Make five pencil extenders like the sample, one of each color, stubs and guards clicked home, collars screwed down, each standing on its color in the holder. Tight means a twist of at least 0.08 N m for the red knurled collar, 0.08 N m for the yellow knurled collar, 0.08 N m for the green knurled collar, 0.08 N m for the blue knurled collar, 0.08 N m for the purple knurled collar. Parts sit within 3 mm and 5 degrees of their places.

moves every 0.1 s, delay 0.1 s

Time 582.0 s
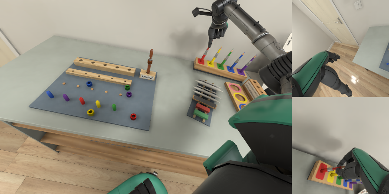C549 R595564407524597494548493588000t516539625i516557626m507545565r490542558l478541553e596535307 L384481273500600500575500434096t515512623i521394624m504394625r487393622l472396602e391494201 E468539

R500502500
hold
hold
hold
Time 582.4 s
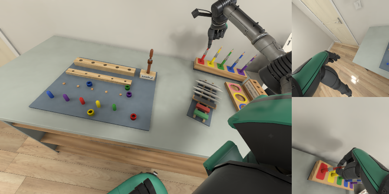C549 R595564407524597494548493588000t516539625i516557626m507545565r490542558l478541553e596535307 L384481273500600500575500434096t515512623i521394624m504394625r487393622l472396602e391494201 E468539

R499505499t501510496i502490497
R499511499t501511496m500500499r499501499l501501499
R500511500m500500498r499501498
R500507500l500501499
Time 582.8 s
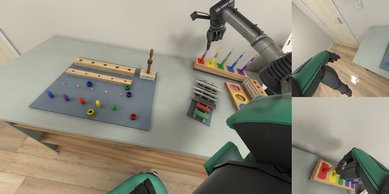C549 R594568407524597494548493588000t515539624i517557626m507545564r490543557l479541552e596536307 L384481273500600500575500434096t515512623i521394624m504394625r487393622l472396602e391494201 E468539

R500505500
R500505500
hold
hold
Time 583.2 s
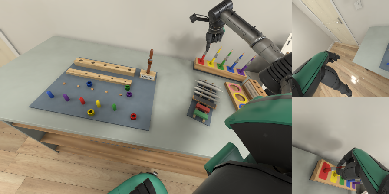C549 R594569407524597495548493588000t515540624i517557626m507545563r489543556l478542551e596536307 L384481273500600500575500434096t515512623i521394624m504394625r487393622l472396602e391494202 E468539

hold
R500501500t502508498i501492498
R500499500t500503499i500497499
R501497500t500499500i500501500
R501494500t500499500
R500489500t500498500i500502500
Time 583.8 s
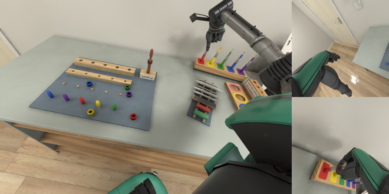C549 R594568407524597494548493588000t515538625i516558626m507545563r489543556l478542551e596536307 L384481273500600500575499434096t515512623i521394624m504394625r487393622l472396602e391494201 E468539

R499484500t500498500i500502500
R500469500t500494500i499505500m500500502r500499501l500499501
R500455500t500489500i499510499m500500504r500499504
R499447500t500485500i499514499m500499504l501499503
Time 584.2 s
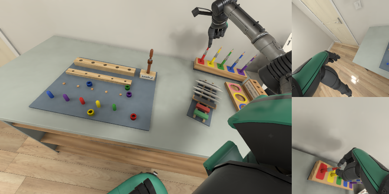C549 R595558407524597494548493588004t515534625i516562626m507545564r490542557l478541552e594534309 L384481273500600500575500434096t515512623i521394624m504394625r487393622l472396602e391494201 E468539

R500446500t500482500i499516500m500499507r500499507l501498506
R500447500
R500447500i500506500m500500506r500499505l500500503e480477512
R499447500l501500502e477474511
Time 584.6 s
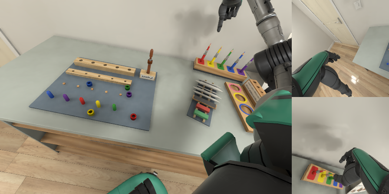C549 R594536407523597494547494588030t515516625i515578626m507544571r490541564l478539558e586527314 L384481273500600500575500434096t515512623i521394624m504394625r487393622l472396602e391494201 E468539

R500450499e476472511
R499469499
R500488500l500500501
hold
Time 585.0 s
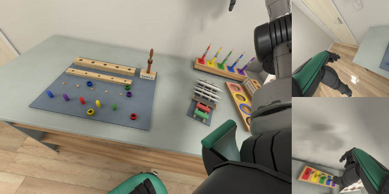C549 R594519407524597494547494588032t515514625i515579626m507544574r490540566l479539559e579519317 L384481273500600500575500434096t515512623i521394624m504394625r487393622l472396602e391494201 E468539

hold
R500500500
hold
Rt500499500i500502500m500500501
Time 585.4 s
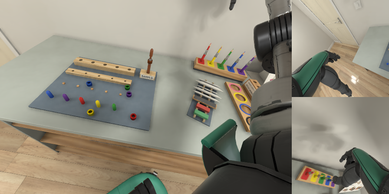C549 R594519407524597494547493588032t515514625i515579626m507544574r490540566l478539559e579519317 L384481273500600500575500434096t515512623i521394624m504394625r487393622l472396602e391494201 E468539

Rt500494501i501508501m499500512
Rt500484501i504514501m498510532
Rt500478499i505521499m499538547
Rt501480497i506519498m500560538
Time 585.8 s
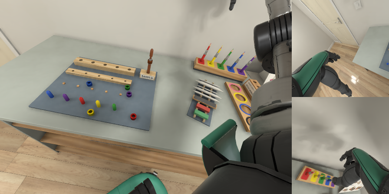C549 R594519407524597494547493588050t514504626i517590627m505547596r490540566l478539559e579519317 L384481273500600500575500434096t515512623i521394624m504394625r487393622l472396602e391494201 E468539

Ri505512498m501546520
Rm501527503
Ri502501500m501511500
Rm501507499
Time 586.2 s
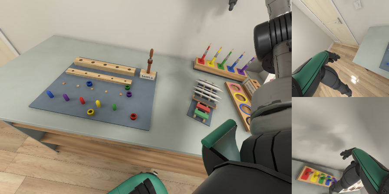C549 R594519407524597494547493588096t515488623i523606624m506601626r490540566l478539559e579519317 L384481273500600500575500434096t515512623i521394624m504394625r487393622l472396602e391494201 E468539

hold
R489503496500496501500t500512502i500495501m500493500
R469510487499490501500t500518502i500489501m500488500
R454516480499485501500t500517501i500488500m500488500
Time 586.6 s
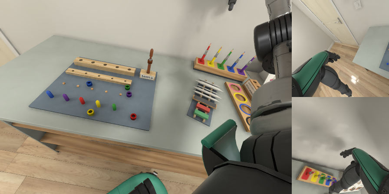C549 R591520406524597496544493590094t516493624i524602626m506602625r490540566l478539560e582523316 L384481273500600500575500434096t515512623i521394624m504394625r487393622l472396602e391494201 E468539

R449518477498483501500t500513500i500492499m500489500
R448519477498482501500t499512500i500492499m500488500
R448519477498482501500t499514500i500489500m500488500
R449519478498483502500t500514500i500487500m500488500
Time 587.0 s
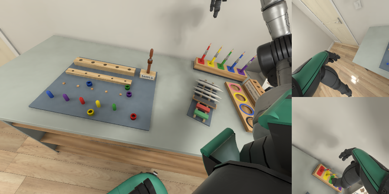C549 R570527397525597500520494598061t515512624i524589625m506587625r490540566l478539560e590529311 L384481273500600500575499434096t515512623i521394624m504394625r487393622l472396602e391494201 E468539

R449519478497483502500i500488500m500488500e507504495
R449519478497483502500t500502500i500488500m500489500
R449519478498482502500t500501500i500495500m500495500
R448519478498482502500t500501500i500495500m500496500
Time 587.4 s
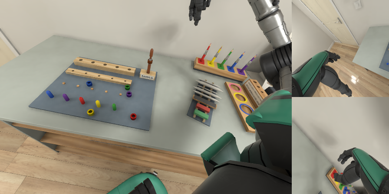C549 R548535388523597504496497600036t515522624i524573625m506572625r490540566l478539560e592531310 L384481273500600500575499434096t515512623i521394624m504394625r487393622l472396602e391494201 E468539

R448520478498482501500i500499500
R449520478498483501500t500506499i500497500m500496499r500500498l501500498
R450520478498483502500t500501500i500499500m500499500r501500500l501500500
R450520478498483502500i500499500
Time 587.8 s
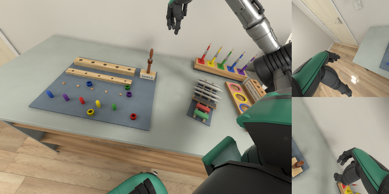C549 R527543379520598508471499596030t515525624i524571625m506569625r490540565l479539559e589534312 L384481273500600500575500434096t515512623i521394624m504394625r487393622l472396602e391494201 E468539

R450520478498482501500r500500501l500500501e487505508
R450521479498482501500m500501500e487505508
R451520479499483501500t500499500
R451522479499483501500
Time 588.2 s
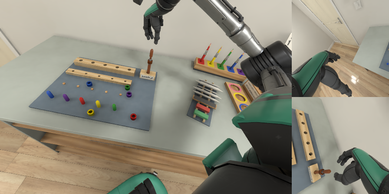C549 R505552370517598510448500585031t515524624i524570625m506570625r490540566l479539559e583537316 L384481273500600500575500434096t515512623i521394624m504394625r487393622l472396602e391494201 E468539

R451521479498483502500
R451522479498483502500
R451522479499483501500
R451524479499482501500
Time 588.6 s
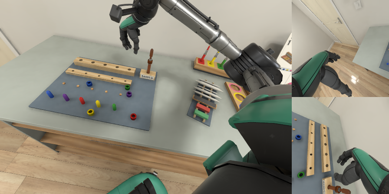C549 R484561361513598512428501570032t515524624i524570625m506570625r490540566l479539559e573542320 L384481273500600500575500434096t515512623i521394624m504394625r487393622l472396602e391494201 E468539

R452525480499482501500e474510507
R453525480499483502500
R454526480499483502500
R455529480498483501500
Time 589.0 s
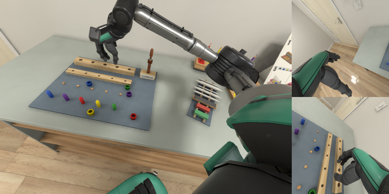C549 R464572353509599513413501549032t515524624i524570625m506570625r490540566l479539559e561547323 L384481273500600500575500434096t515512623i521394624m504394625r487393622l472396602e391494201 E468539

R456532482498483501500
R464532485499483502500
R477529490499483502500
R489520495500487502500
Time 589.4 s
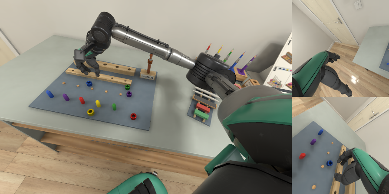C549 R447585346504599513403501526032t515524624i524570625m506570625r490540566l479539559e551553322 L384481273500600500575500434096t515512623i521394624m504394625r487393622l472396602e391494201 E468539

R496509498500493501500
hold
hold
R501500501
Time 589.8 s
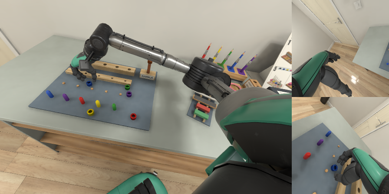C549 R445589345502599513401500516032t515524624i524570625m506570625r490540566l479539559e550554322 L384481273500600500575500434096t515512623i521394624m504394625r487393622l472396602e391494201 E468539

Re502491502
Re504479505
Re504472506
Re503472506
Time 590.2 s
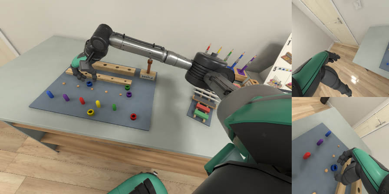C549 R445589345502599513401500517032t515524624i524570625m506570625r490540566l479539559e551548324 L384481273500600500575500434096t515512623i521394624m504394625r487393622l472396602e391494201 E468539

Re502471505
Re502471503
Re500471502
Re498471501
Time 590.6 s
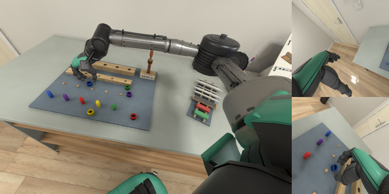C549 R445589345502599513401500517032t515524624i524570625m506570625r490540566l479539559e552536325 L384481273500600500575500434096t515512623i521394624m504394625r487393622l472396602e391494201 E468539

Re497472500
Re495472499
Re496481499
hold
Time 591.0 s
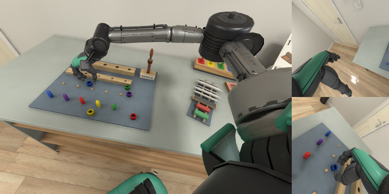C549 R445589345502599513401500517032t515524624i524570625m506570625r490540566l479539559e550525325 L384481273500600500575499434096t515512623i521394624m504394625r487393622l472396602e391494201 E468539

hold
hold
R499508499499500500500
R498516499499500501500
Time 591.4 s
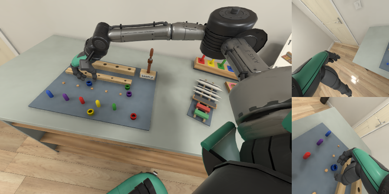C549 R445590345502599512401500517032t515524624i524570625m506570625r490540566l479539559e550525325 L384480273500600500575500434096t515512623i521394624m504394625r487393622l472396602e391494201 E468539

R498515499
R500509500
R500504500
hold
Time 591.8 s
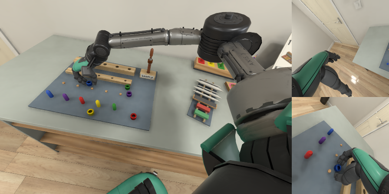C549 R444594345502599512401500517032t515524624i524570625m506570625r490540566l479539559e549527325 L384480273500600500575500434096t515512623i521394624m504394625r487393622l472396602e391493201 E468539

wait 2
Rt500505500i500495500m500495500
hold
R500499500t500505500i500495500m500495500
Rt500504500i500495500m500495500
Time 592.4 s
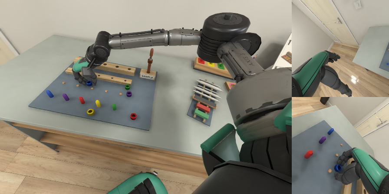C549 R444594345502599512401499517024t515528624i524566625m506566625r490540566l479539559e549527325 L384480273500600500575500434096t515512623i521394624m504394625r487393622l472396602e391493201 E468539

Rt500504500i500495500m500495500
Rt500504500i500495500m500495500
Rt500501500i500499500m500499500
Rt500505498i500498499m500498499r500500499
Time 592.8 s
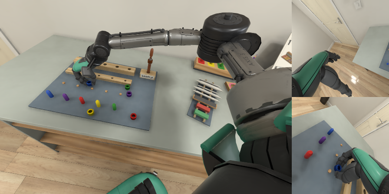C549 R444594345501599512401499517018t515530625i524562626m506562626r490540566l479539559e549527325 L384480273500600500575500434096t515512623i521394624m504394625r487393622l472396602e391494201 E468539

Rt501510497i499496499m500496498r500500497l500500497
Rt501511497l501500497
Ri499495499m500495498r500500497
Rr500500497l501501498
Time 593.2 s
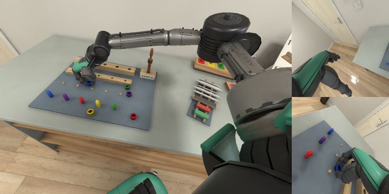C549 R444594345502599512401499517016t515531624i524562626m507562625r490540563l479539557e549527325 L384480273500600500575500434096t515512623i521394624m504394625r487393622l472396602e391494201 E468539

Rl501500498
Ri499495498r500500497l500500498
Rr500500497l500500498
hold
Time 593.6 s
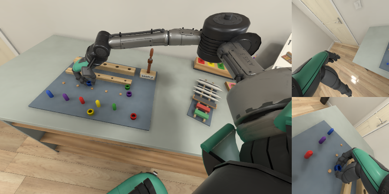C549 R444594345502599512401499517016t515531624i524562625m507562625r490540560l479540554e549527325 L384480273500600500575500434096t515512623i521394624m504394625r487393622l472396602e391494201 E468539

Rm499495498r500501497l500501498
hold
hold
R501500499r500501499l500501499
hold
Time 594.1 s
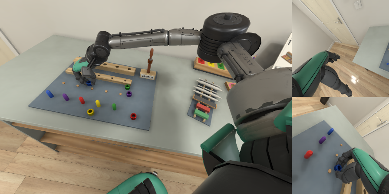C549 R444594345502599512401499517016t515531624i524562625m506561625r490541557l478541552e549527325 L384480273500600500575500434096t515512623i521394624m504394625r487393622l472396602e391494201 E468539

hold
Rr499501499l500501499
hold
R500499500
R500496500e500495499
R500490500
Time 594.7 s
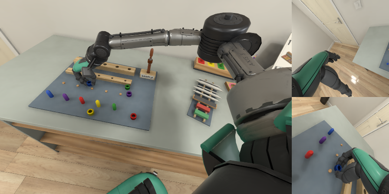C549 R444594344502599512401500517016t515531624i524562625m506561625r490542556l478542551e549527325 L384481273500600500575500434096t515512623i521394624m504394625r487393622l472396602e391493201 E468539

R500477500
R500467500
R499461500
R499460500e502485498
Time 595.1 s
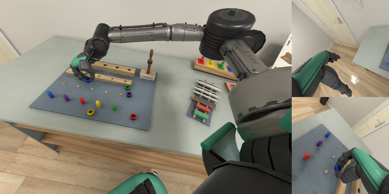C549 R444585345501599512401499517016t515531624i524562625m506561625r490542556l478542551e551523325 L384481273500600500575499434096t515512623i521394624m504394625r487393622l472396602e391494201 E468539

R500460500e503483497
R500463500e502485497
R500476500
hold
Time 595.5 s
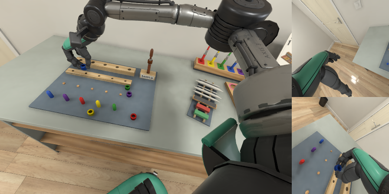C549 R444569345501599512401499517016t515531624i524562625m506561625r490542556l478542551e551517324 L384481273500600500575500434096t515512623i521394624m504394625r487393622l472396602e391494201 E468539

R500499500
hold
hold
B496497503
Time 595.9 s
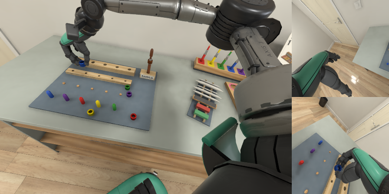C549 R444568345502599512401500517016t515531624i524562625m506561625r490542556l478542551e551517324 L384481273500600500575499434096t515512623i521394624m504394625r487393622l472396602e391494201 E468539

B489490507
B481482512
B474476516
B468470519
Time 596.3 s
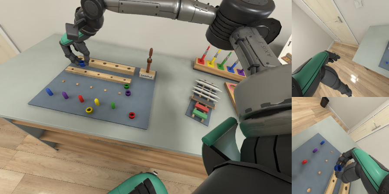C549 R444568345502599512401500516016t515531624i524562625m506561625r490542556l478542551e553517323 L384481273501600500575499434096t515512623i521394624m504394625r487393622l472396602e394494200 E468539

B463466522
B460463525
B459461525
B459461525
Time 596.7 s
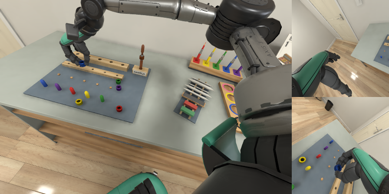C549 R444568345502599512401500517016t515531624i524562625m506561625r490542556l478542551e553517323 L384481273501600500575499434096t515512623i521394624m504394625r487393622l472396602e394494200 E468539

B461464524
B465467522
B470472518
B476478515
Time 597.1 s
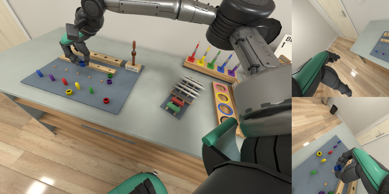C549 R444568345501599512401499517016t515531624i524562625m506561625r490542556l478542551e552517324 L384481273500600500575500434096t515512623i521394624m504394625r487393622l472396602e392494200 E468539

B483485510
B491492505
hold
hold
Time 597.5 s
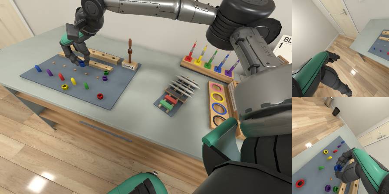C549 R444568345501599512401499517016t515531624i524562625m506561625r490542556l478542551e550517324 L384480273500600500575500434096t515512623i521394624m504394625r487393622l472396602e390494202 E468539

hold
hold
hold
hold
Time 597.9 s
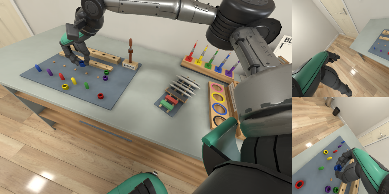C549 R444568345502599512401500517016t515531624i524562625m506561625r490542556l478542551e551517324 L384481273500600500575499434096t515512623i521394624m504394625r487393622l472396602e391494201 E468539

hold
R522498506500501500500
R546495511500503500500
R558493514500504500500
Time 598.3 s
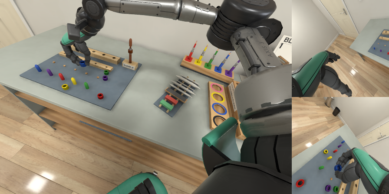C549 R450568346502599512402500518016t515531624i524562625m506561625r490542556l478542551e560518323 L384481273501600500575499434096t515512623i521394624m504394625r487393622l472396602e391494201 E468539

R558493514500503500500e549504488
R556494514500503500500e547505485
R556495514499503500500e546508482
R556495514499503499500
